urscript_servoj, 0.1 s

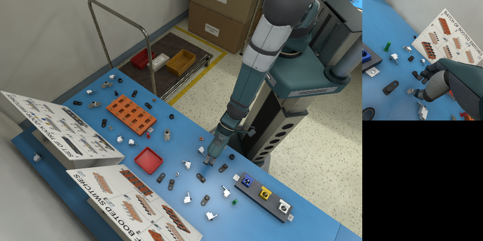R joints -42 52 128 -41 0, 386 316 66, 5 5 -100, 74 67 7, 25, tips 15 27 124, 24 67 126, 6 67 125. Torso joints 857. Base. Camera 579 613 870, -10 -52 -85, -99 15 2
servoj([-0.7371, 0.9050, 2.2401, -0.7191, 0.0040])
rq_move(188)
set_thumb([0.015, 0.027, 0.124])
set_index([0.024, 0.067, 0.126])
set_middle([0.006, 0.067, 0.125])
set_torso([0.857])
set_base([0.000, 0.000, 0.0000])

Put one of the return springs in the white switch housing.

servoj([-0.7372, 0.9409, 2.2232, -0.7378, 0.0039])
set_base([0.000, 0.000, 0.0006])
